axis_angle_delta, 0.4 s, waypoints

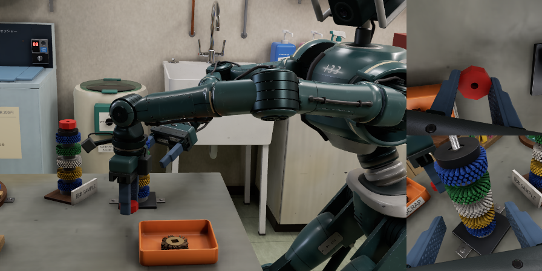R 543 20 100, 63 65 -42, 72 -70 0, 77. L 594 191 55, 0 -3 -100, -34 -94 3, 36. Base. Camera 591 1238 520, -14 -95 -28, -99 13 4

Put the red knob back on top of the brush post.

right position: -4.8 -4.6 6.9; rotation: 0.18 -0.57 0.80 0.2
left position: -0.1 -1.4 8.6; rotation: 0.01 0.03 1.00 39.2; gripper: 0.1
base: 0.0 0.0 0.0
